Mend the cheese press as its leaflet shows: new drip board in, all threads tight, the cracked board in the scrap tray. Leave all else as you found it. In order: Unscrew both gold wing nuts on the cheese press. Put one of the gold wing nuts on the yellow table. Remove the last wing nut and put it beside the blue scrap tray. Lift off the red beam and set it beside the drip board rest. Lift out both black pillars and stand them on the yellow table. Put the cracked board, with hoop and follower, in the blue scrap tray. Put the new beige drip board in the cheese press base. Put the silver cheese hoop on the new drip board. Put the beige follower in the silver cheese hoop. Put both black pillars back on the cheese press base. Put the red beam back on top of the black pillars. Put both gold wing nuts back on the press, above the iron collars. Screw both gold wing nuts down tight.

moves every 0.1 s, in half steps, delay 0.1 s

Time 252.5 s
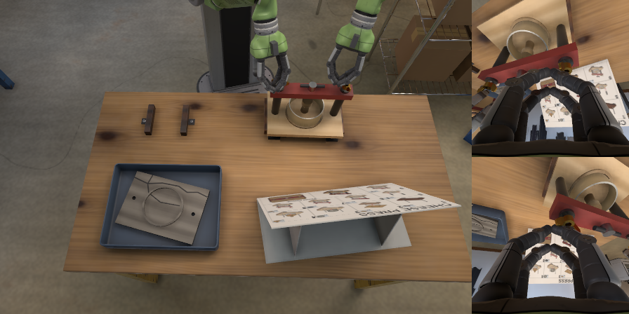C565 R522687395516588455594499533000t518496647i518508647m482506646r482494646e469670475 L571687400481588456592500460000t518504646i518493646m482495646r482506646e559666492

R523504543i500482491m500484492r500516492 L550500495i500517492r500484492
R539504530t500512494m500484492r500516492 L545500476t500489495m500516492
R550504520 L537500466t500489495i500518492
R551500502 L519500460t500492496i500513494m500511495r500488494
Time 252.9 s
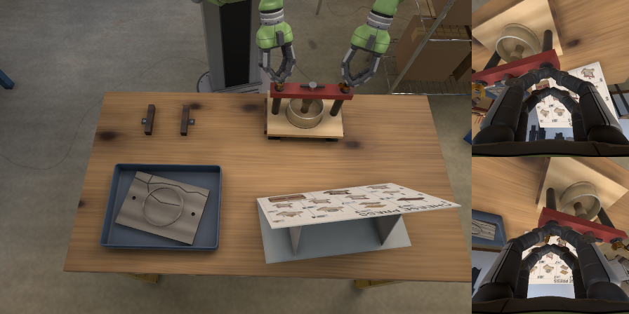C565 R529687402516588456594500534000t518496646i518506646m482505646r482495646e471670476 L580687396481588457592500460000t518504646i518493646m482495646r482506646e563663487

R545498487t500505498i500493497m500494497r500506497 L500500461t500498499i500505498m500503499r500496498
R529498473t500503498i500496498m500497498r500503498 L479498467t500498499i500504498r500497499
R511498465t500502498i500496498 L462498477t500498498r500497498
R488498462 L449498493m500503498
